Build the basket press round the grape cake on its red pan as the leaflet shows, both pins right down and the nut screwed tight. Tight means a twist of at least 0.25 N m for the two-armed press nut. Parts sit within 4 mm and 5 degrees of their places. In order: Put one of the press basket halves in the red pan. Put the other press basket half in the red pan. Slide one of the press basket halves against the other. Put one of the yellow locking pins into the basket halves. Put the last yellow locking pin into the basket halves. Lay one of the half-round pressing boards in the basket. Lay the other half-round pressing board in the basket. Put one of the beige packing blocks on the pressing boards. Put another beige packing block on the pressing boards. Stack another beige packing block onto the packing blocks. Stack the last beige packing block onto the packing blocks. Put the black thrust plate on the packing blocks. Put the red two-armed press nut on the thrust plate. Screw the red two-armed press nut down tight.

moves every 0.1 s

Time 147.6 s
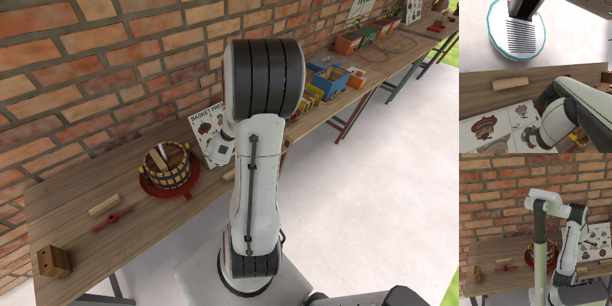C550 R491679402480570569470563428034t521528677i522605678m509562606r486557594l470555584e513536312

hold
R499500499
hold
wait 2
R506502503500507503500
R512506507499514507500
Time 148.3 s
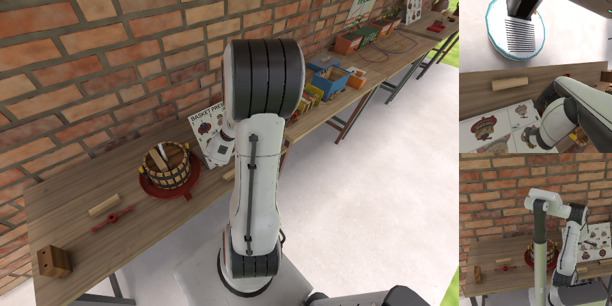C550 R491680402482569570466562430034t521528677i522605678m509562606r486557594l470555584e513536312

R516507509499517508500
R516506509500516508500
R515506508500516508500
R515506508500517507500
R515506509500517507500
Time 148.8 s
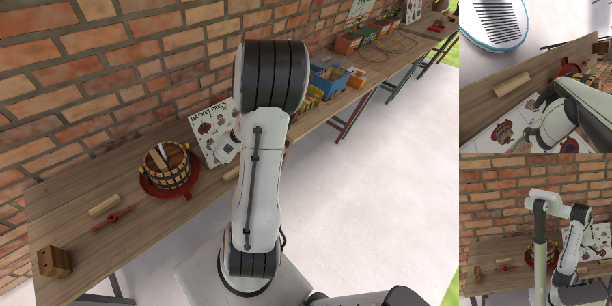C550 R500684408495569572437554444034t521528677i522605678m509562606r486557594l470555584e517538318

R515506508500516507500
R515505509501517507500
R515504509501517507500
R515504509501517507500
R515504510501516507500
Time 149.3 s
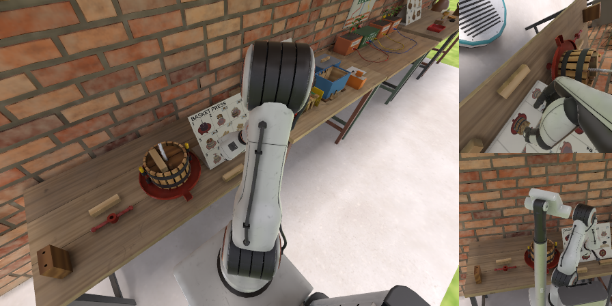C550 R509687413509569572416543468034t521528677i522605678m509562606r486557594l470555584e521541322

R516504510502516507500
R516504510502517507500
R516503510502517507500
R516503511502516506500
R516503511502517506500
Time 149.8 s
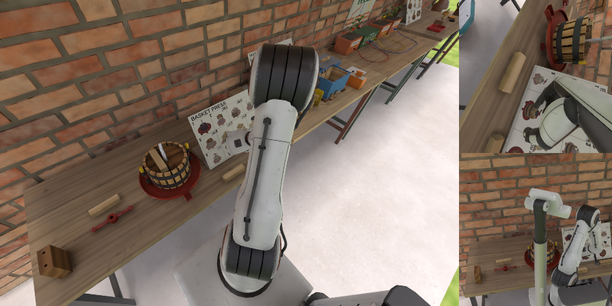C550 R519690419522570568405531498034t521528677i522605678m509562606r486557594l470555584e524544326

R516502511502517506500
R517502511502517507500
R517502511503516506500
R517502512503517506500
R517502512503517506500
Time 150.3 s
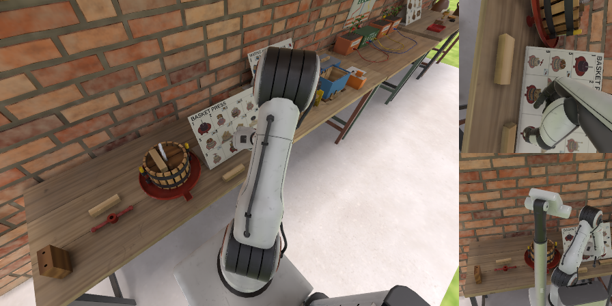C550 R529692425533572561406519530034t521528677i522605678m509562606r486557594l470555584e527547330

R517502512503517506500
R517502511504517505500
R517501512504517505500
R517501511504516505500
R515501510503515505500
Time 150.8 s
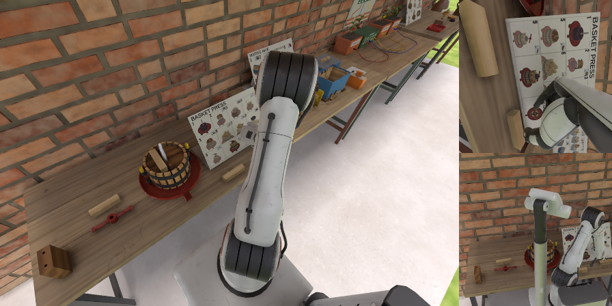C550 R539694432543573552419506558034t521528677i522605678m509562606r486557594l470555584e528550334

R513501509503513504500
R510500507503510502500
R506499504502507501500
R502498501
R500499500
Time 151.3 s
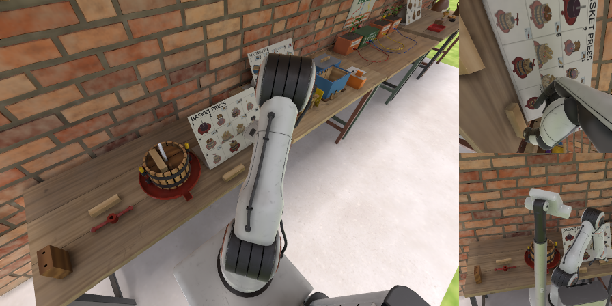C550 R544694435547574547430500571034t521528677i522605678m509562606r486557594l470555584e529552336

hold
hold
hold
R501507500500501500500
R503515501500502500500t500502500i500498500
R503519501t500504500
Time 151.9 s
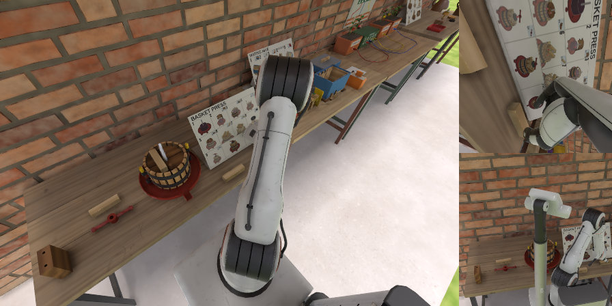C550 R545698435548574546431500572034t521528677i522605678m509562606r486557594l470555584e529554339

R503517502501501499500t500509499i500493499m500500497r500500498l501501498
R503515502501501499500t500504500i500497500m500499500r500500501l501500500
R503513501t500504500i500497500m500500501r500500501
R503512501t500502501i500498501r500500501
R502510501t500503500l500500501
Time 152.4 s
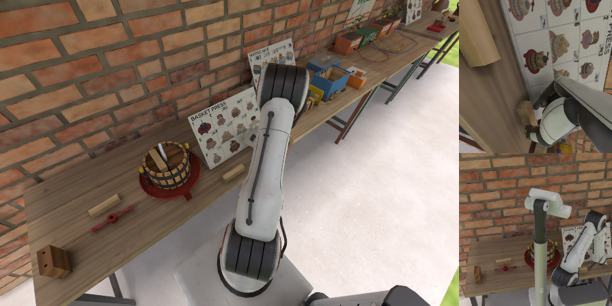C550 R547706436550574546432500573024t521536677i522600678m509562605r486557594l470555584e531561345

R500506500t500504500i500496500
Rt500505500i500495500
Ri500495500
R500499499t499504500i499495500
Rt500504500i500495500
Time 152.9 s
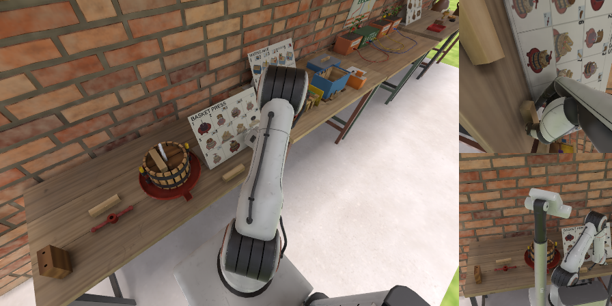C550 R547708437549574546432500573015t522541677i522594678m509562606r486557594l470555585e531562346

Rt500504500i500495500
Rt500499500i500494500
Rt501509497i501490497m500500498r500500498l500501499
Rt502521493i503480493m500499495r500500496l501500496
Rt503532489i504473489r500500496l501501496
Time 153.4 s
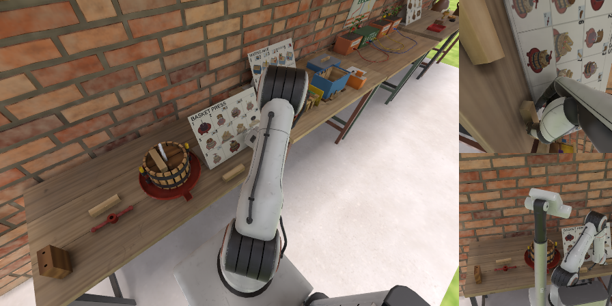C550 R547708437549574546432500573011t521543676i522589678m509562604r486557592l470556583e531562346

Rt503530490i504474490m500500495r500500496l501501496
R499498499t503530490i505474490m500500495r500500496l501501496
R499492498r500500496
R497486497m500500496r500501496l500501497
R492484493m500500496r500501496l500501497
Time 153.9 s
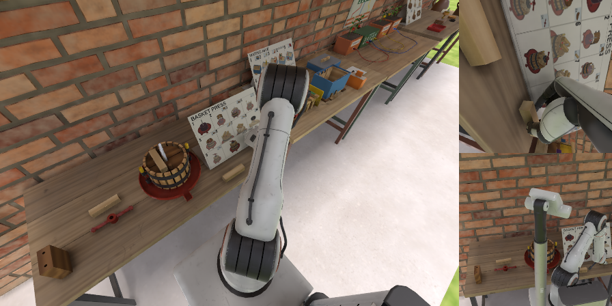C550 R546705436549574546432500573010t521544676i523589678m509562597r486557586l470557577e531560344

R487486490
R487489489m500500496r500501496l500501497
R490492491
R494496495m500501497r499501497l500501498
hold
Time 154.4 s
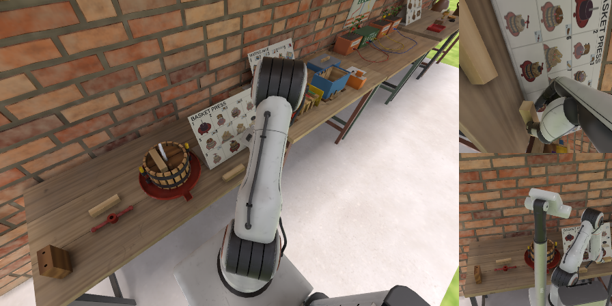C550 R541700432549573546431500573010t521544676i523589678m509562591r486558581l469559573e527555340

Rt504530490m500502498r499502498l500501499
hold
R500498498
R496494497500497500500
R491489495500494501500
R485484492501490501500
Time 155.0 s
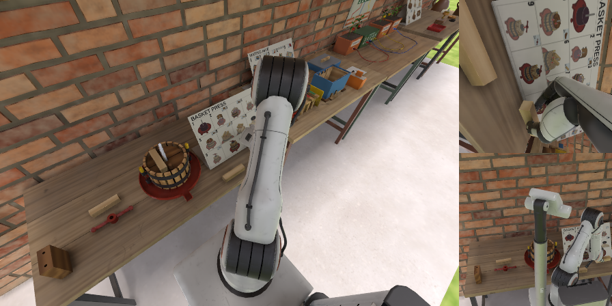C550 R539698431547574548428500570011t521544676i523589678m509564589r485560580l469560572e527553338

R480480489501487500500
R477477486500484500500
R475476485500483501500
R474476484500482501500
R474477484500482501500t505529490r500501499
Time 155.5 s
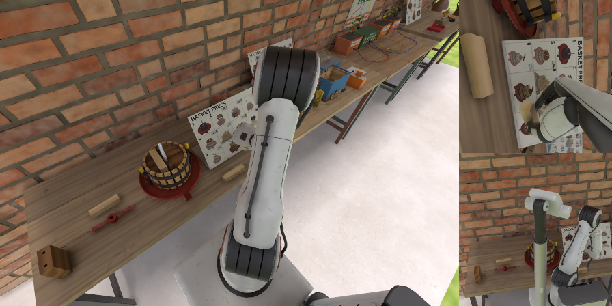C550 R525686425531573561411499546011t521544676i523589678m509564589r485560580l469560572e526545327

R473476484499482501500
R473476483499482501500
R472475483500482501500
R472475483499482501500
R470475483499481501500
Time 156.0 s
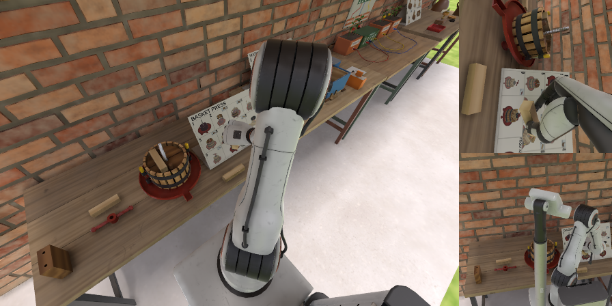C550 R509673416510573568401500515011t522544676i523589678m509564589r486561579l469560572e523538315

R468475482499481501500
R466476480498482501500
R464476479498482501500
R462477478499482501500
R461479478499482501500
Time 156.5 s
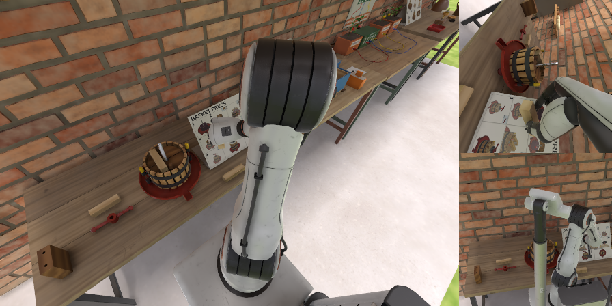C550 R490660405487574566402500481011t522544676i523589678m509564589r486561579l469560572e519533304

R459482477499483501500
R458485478499484502500
R455488480499484502500
R454493483500484501500
R452498486500485501500
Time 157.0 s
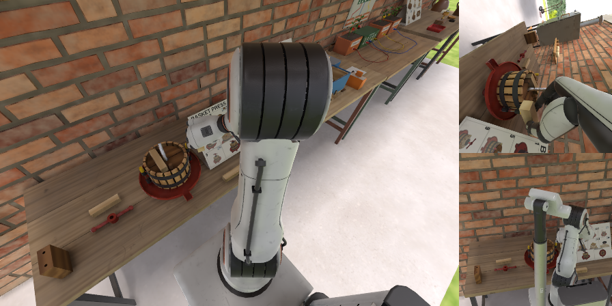C550 R465653394468574560412500453011t522544676i523589678m509564589r486561579l469560572e515532299

R452503488500486501500
R457508491500487501500
R464509493500489501500t505530490r500501500
R474508495500492502500
R483506496500495502500
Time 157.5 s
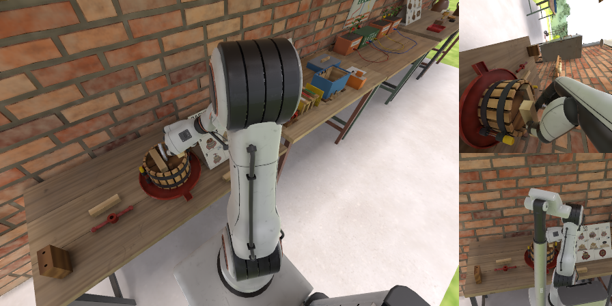C550 R444657389457574552423500436011t523544676i523589678m509564589r486561579l469560572e510534307

R492503497500497501500
R497500499
hold
hold
hold
R498505498501499502500
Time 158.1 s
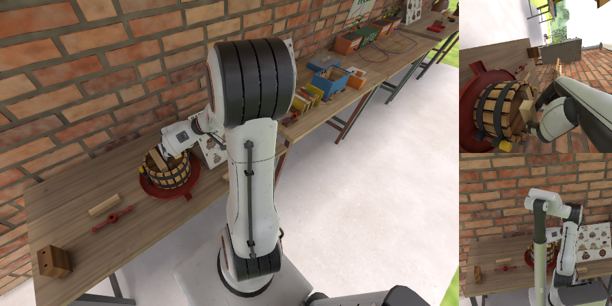C550 R441658388455574551425499434011t523544676i523589678m509564589r486561579l469560572e509535309

R495511496502499502500
R496515496
R498514497501500501500
R500513498
R500512499
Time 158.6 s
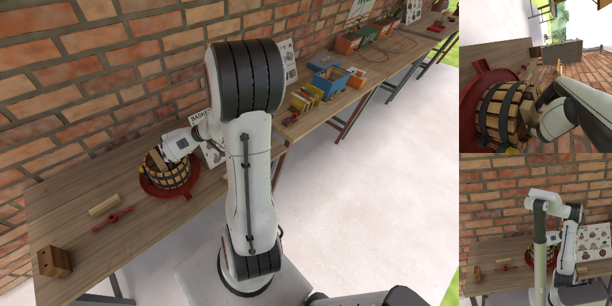C550 R440665387453572552425499434011t523544676i523589678m509564589r486561579l469560572e507537314

R500508499
R501506499
R501503499
hold
hold
Rt502515496i501486496
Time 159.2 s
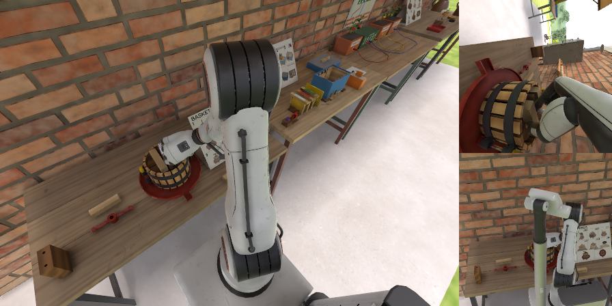C550 R439668387453571552425499434011t523544676i523589678m509564589r486561579l469560572e507538316

Rt501500500i500499500
Rt500499500i500501500
Rt500499500i500501500
Rt500499500i500502500
Rt500498500
Ri501502500
hold
Rt500498500i499500500m500498506r500499502l500500503
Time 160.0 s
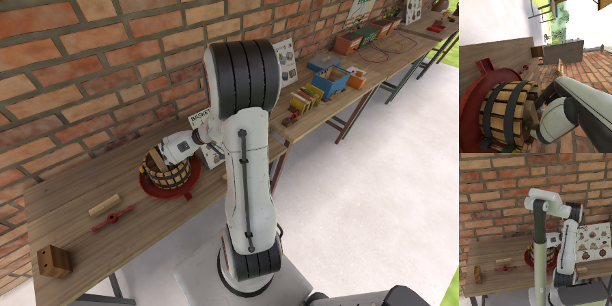C550 R439668387453571552425499434017t522540677i524594678m509564589r486561579l469560572e507538316

Ri498500500m500497510r500497509l501497507
R501496499t499498500m500497511r500498506l502495507
R502490497i499501500m499500508r500498509l501497507
R504484496m499502505r500499507l500500504
R505479495m500500503l500501504
